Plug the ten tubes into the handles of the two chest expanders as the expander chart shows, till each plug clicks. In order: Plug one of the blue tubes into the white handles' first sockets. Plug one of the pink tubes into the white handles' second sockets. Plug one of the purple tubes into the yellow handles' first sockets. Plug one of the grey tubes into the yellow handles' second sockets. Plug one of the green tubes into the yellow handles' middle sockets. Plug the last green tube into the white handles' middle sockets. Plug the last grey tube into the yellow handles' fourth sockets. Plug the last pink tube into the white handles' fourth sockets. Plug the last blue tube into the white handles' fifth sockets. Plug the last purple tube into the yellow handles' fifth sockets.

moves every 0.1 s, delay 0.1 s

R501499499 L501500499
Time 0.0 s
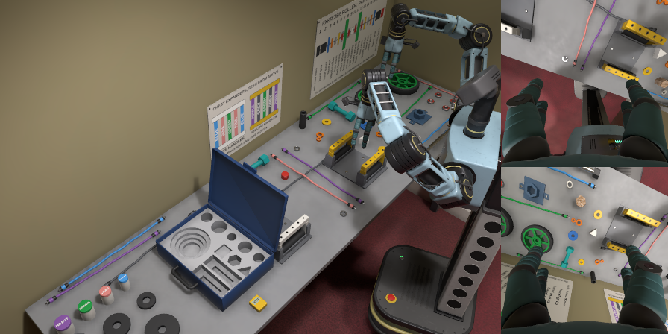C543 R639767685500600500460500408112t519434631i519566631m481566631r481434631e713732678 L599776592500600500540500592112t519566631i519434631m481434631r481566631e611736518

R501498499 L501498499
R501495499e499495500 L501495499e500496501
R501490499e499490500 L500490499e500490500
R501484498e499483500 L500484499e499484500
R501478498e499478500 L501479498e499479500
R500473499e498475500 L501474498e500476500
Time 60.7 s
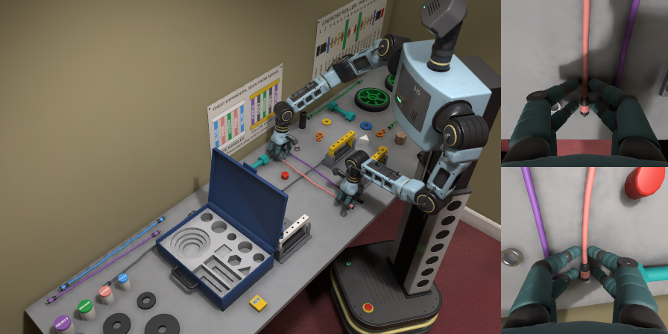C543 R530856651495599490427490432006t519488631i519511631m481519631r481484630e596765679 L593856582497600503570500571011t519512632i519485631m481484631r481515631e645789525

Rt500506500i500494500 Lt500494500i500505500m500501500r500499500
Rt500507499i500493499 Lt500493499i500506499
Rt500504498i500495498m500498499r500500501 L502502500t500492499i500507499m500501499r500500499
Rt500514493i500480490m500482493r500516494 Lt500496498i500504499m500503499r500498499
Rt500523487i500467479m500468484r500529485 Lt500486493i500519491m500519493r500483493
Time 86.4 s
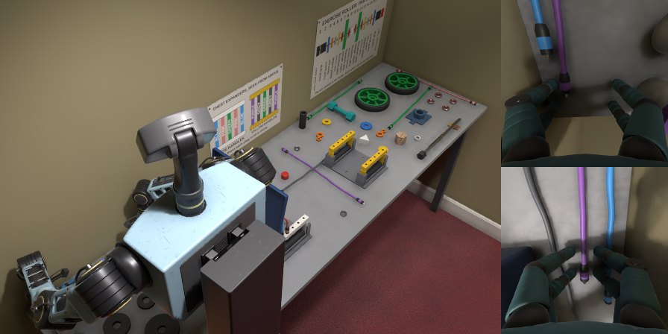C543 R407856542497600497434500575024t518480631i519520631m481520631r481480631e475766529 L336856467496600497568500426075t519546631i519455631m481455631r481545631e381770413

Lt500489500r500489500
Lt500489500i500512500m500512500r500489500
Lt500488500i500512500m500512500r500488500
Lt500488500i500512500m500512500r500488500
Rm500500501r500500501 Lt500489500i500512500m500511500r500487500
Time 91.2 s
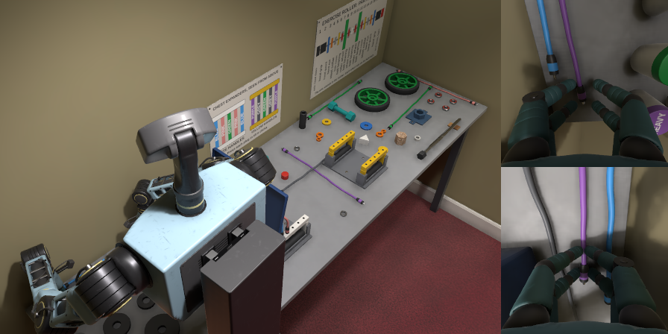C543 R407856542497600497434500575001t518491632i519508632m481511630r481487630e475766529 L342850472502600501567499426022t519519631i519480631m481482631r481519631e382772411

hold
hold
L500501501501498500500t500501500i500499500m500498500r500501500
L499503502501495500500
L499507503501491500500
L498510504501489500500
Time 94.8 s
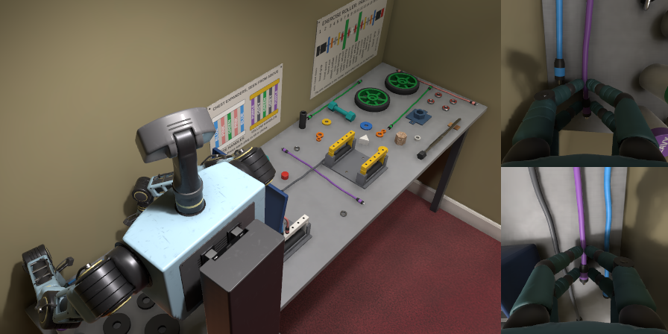C543 R407852542497600497434500575001t518491632i519508632m481511630r481487630e477765530 L343852475503600504578500437001t519509632i519492632m481491630r481515630e383772414

R500458495498500502500 L505458499508501501500
R497461492497500502500e509488513 L507459502513502501500
R495464490496499502500 L509461503517502501500e499504463
R494467487496499503500 L511463504520502502500
R493468486496500503500 L513464504522503502500
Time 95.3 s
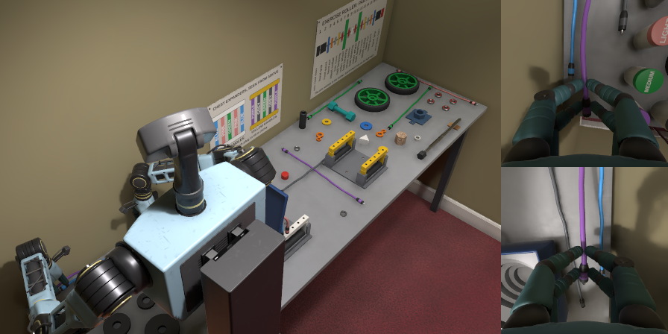C543 R406835539494600494433500574001t518491632i519508632m481511630r481487630e483760537 L345835476501598520576513437001t519509631i519492632m481491630r481515630e382774400

R493468486496500504500 L514465504523503502500
R493468485495500504500 L514465505523503502500
R494469485495500504500 L513465505523503502500
R494469485495500503500 L513466506523503502500
R493469485495500503500 L513466506523503502500
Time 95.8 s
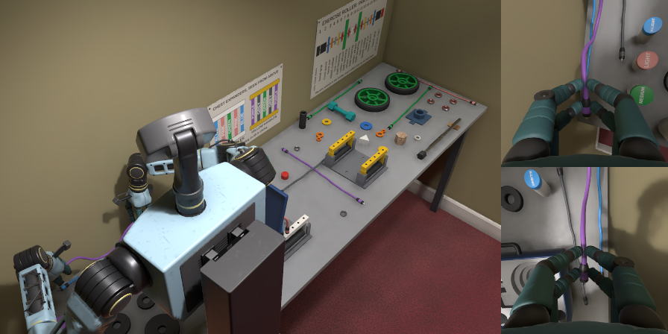C543 R403821533488598488433501574001t518491632i519508632m481511630r481487630e485758540 L351819479498586552573537442001t519509631i519492632m481491630r481515630e386776384

R493469486495500504500 L513466505523503502500
R493469486495500504500 L513465505523503502500
R494469487495500504500 L513465505523503502500
R494467489495499505500 L515463505523502503500
R495465493495499506500e502491506 L516459505524500503500
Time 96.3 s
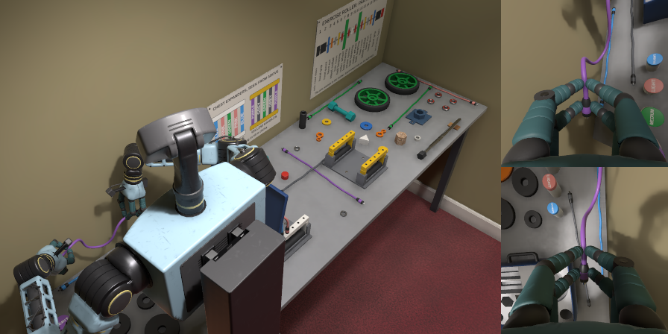C543 R399807527482596480433503574001t518491632i519508632m481511630r481487630e486756541 L356804483498563577569557455001t519509631i519492632m481491630r481515630e392776373

R497463497494499507500 L519455504523499504500
R498461500494499508500 L520452504523497505500
R498460502493499509500 L521450504523497505500
R498459504493499509500 L522448504523496505500
R498459504493500509500 L522448504523496505500
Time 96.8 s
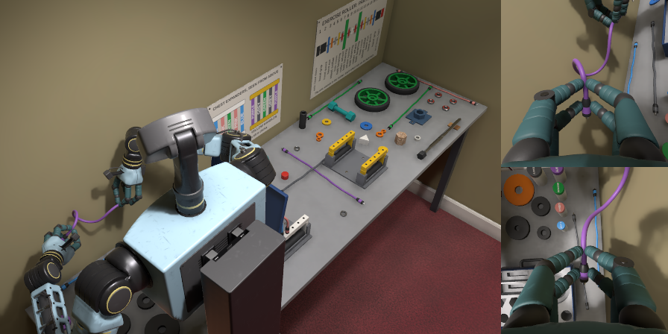C543 R397790526472592472432501573001t518491632i519508632m481511630r481487630e488752544 L364783485492534594565573479001t519509631i519492632m481491630r481515630e401778367

R498459504493500510500 L522448503523496505500e527508500
R498459504493499510500 L522448503523496505500
R498459504493499510500 L522448503523496505500
R499462504494499509500 L520451504522496505500
R499467503495499508500 L518457503519497505500
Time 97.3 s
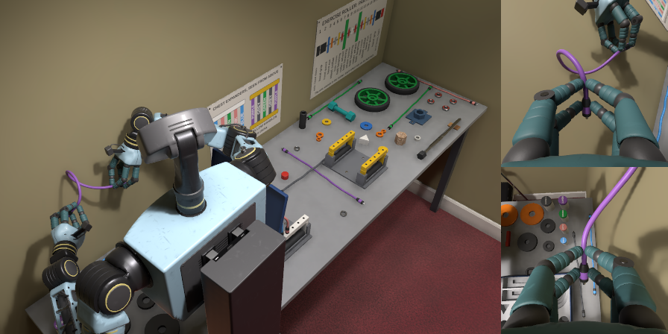C543 R396774528460584463431500573001t518491632i519508632m481511630r481487630e491749546 L372762487486504599560580505001t519509631i519492632m481491630r481515630e412781366

R499475502496500505500 L514467502515498504500
R499483501497500504500 L509477501510498502500
R500490499 L505487500506499501500
hold
hold
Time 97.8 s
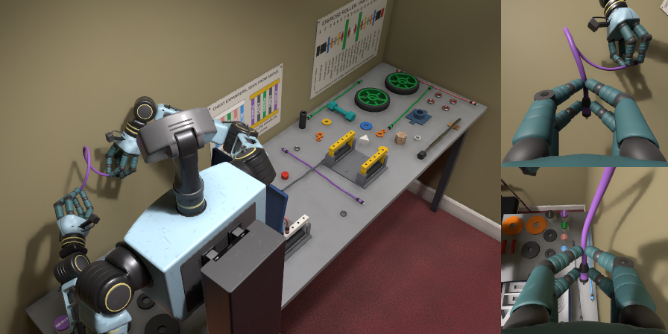C543 R395763529454578458431498572001t518491632i519508632m481511630r481487630e492747547 L377748488482484597555580524001t519509631i519492632m481491630r481515630e417783369

hold
hold
hold
hold
hold
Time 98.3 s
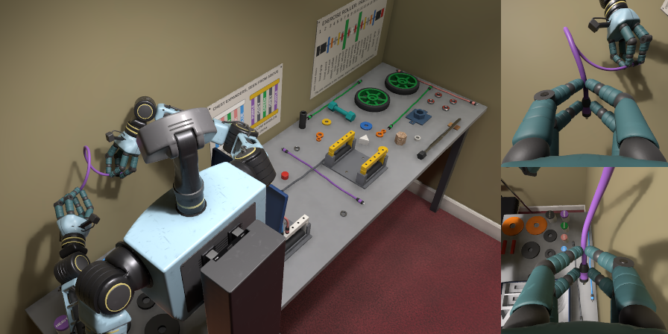C543 R395763529454578458431498572001t518491632i519508632m481511630r481487630e492747547 L378748488482483597555580524001t519509631i519492632m481491630r481515630e416783369

hold
B499498501
B498492502
B495484505
B492475508
B490466511
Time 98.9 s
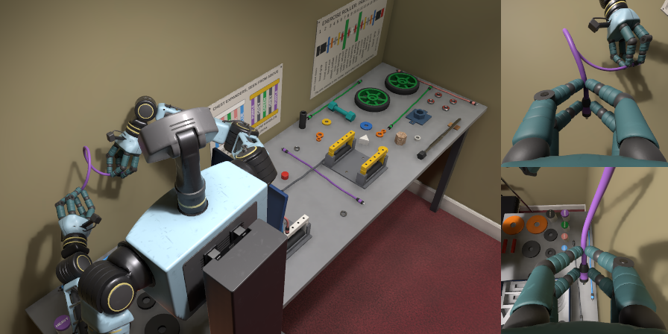C543 R396763529454578458430498572001t518491632i519508632m481511630r481487630e494747549 L379748489482482597555580525001t519509631i519492632m481491630r481515630e420783370

B488459513
B486453515
B484447516
B483443518
B482440519
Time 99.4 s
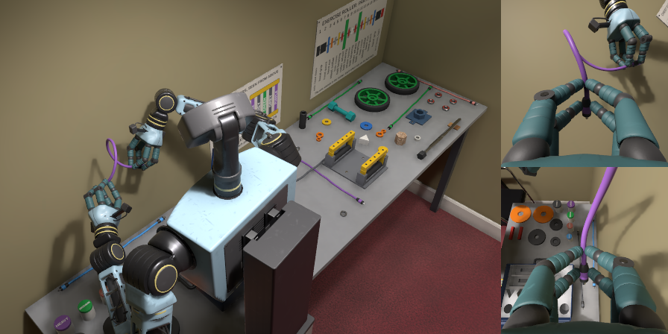C543 R412763539456578455427498568001t518491632i519508632m481511630r481487630e508747563 L397748498477483596554580528001t519509631i519492632m481491630r481515630e443783381

B481437520
B481435520
B481436520
B482438520
B483440519
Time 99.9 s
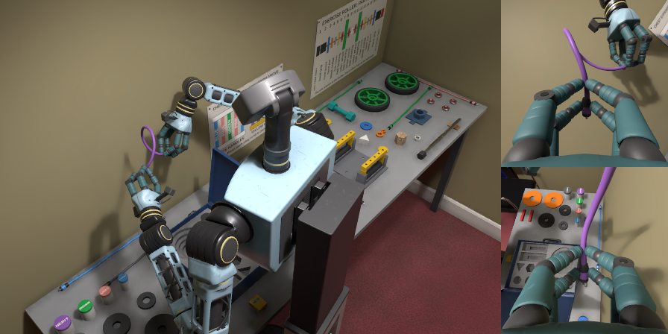C543 R435763554460578452422498562001t518491632i519508632m481511630r481487630e528747585 L423748512470483594551580531001t519509631i519492632m481491630r481515630e477783398

B483444518
B484449516
R500499498 B487455514
B489462512
B491469510
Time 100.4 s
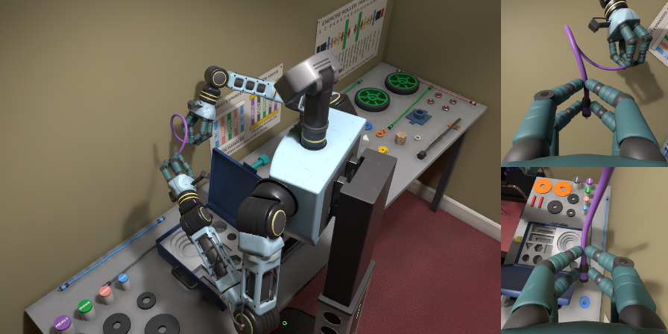C543 R452763568463578449418498557001t518491632i519508632m481511630r481487630e543747605 L443748525463483591549580535001t519509631i519492632m481491630r481515630e504783415

B493477507
B495486504
B498494502
B497495502
B493489504
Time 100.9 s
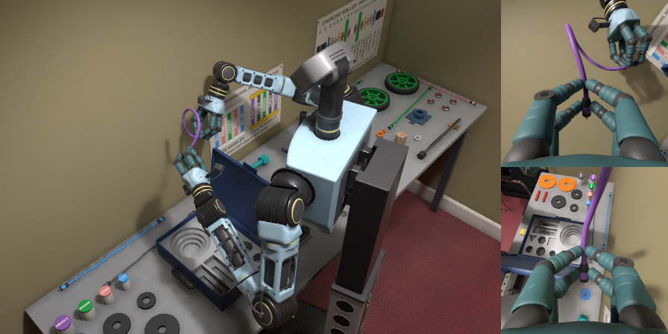C543 R458763574464578448417498555001t518491632i519508632m481511630r481487630e548747613 L451748531461483591548580536001t519508631i519492632m481491630r481515630e514783422

B488481507
B484472510
B479464512
B475458514
B472453516
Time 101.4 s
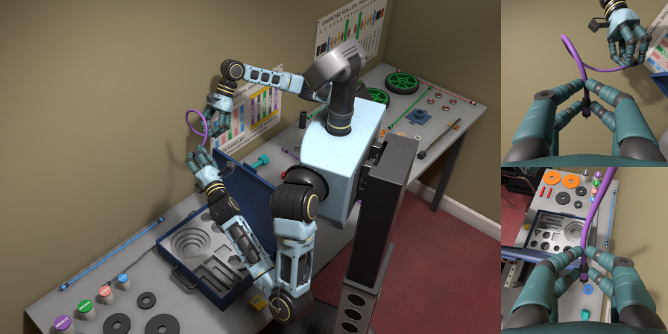C543 R468763577466578448415498553001t518491632i519508632m481511630r481487630e557747620 L461748534459483589547580537001t519508631i519492632m481491630r481515630e529783428

B470449518
B468445520
B467442521
B466441521
B465441520
